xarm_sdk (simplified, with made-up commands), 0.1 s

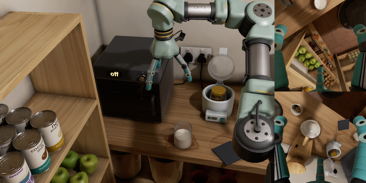R 383 7 1272, 0 0 -100, 0 100 0, 142, tips 0 -82 147, 71 41 147, -71 41 147. L 332 502 1263, 0 0 -100, 0 -100 0, 142, tips 0 82 147, 71 -41 147, -71 -41 147. Camera -537 293 1866, 76 28 -59, 28 -96 -9
right.set_servo_cartesian([382.9, 6.5, 1272.4, -180.0, -0.1, -180.0])
right.set_gripper_position(850)
right.move_thumb(0.0, -81.8, 146.7)
right.move_index(70.7, 40.8, 146.8)
right.move_middle(-70.7, 40.8, 146.8)
left.set_servo_cartesian([331.6, 502.3, 1263.5, -180.0, 0.1, -0.1])
left.set_gripper_position(850)
left.move_thumb(0.0, 82.0, 146.6)
left.move_index(71.1, -41.0, 146.5)
left.move_middle(-71.1, -41.0, 146.5)

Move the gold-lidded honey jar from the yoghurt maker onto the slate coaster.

left.set_servo_cartesian([333.2, 501.4, 1262.9, -180.0, 0.1, -0.1])
left.move_thumb(0.0, 77.0, 146.6)
left.move_index(66.6, -38.0, 146.5)
left.move_middle(-66.6, -38.0, 146.5)
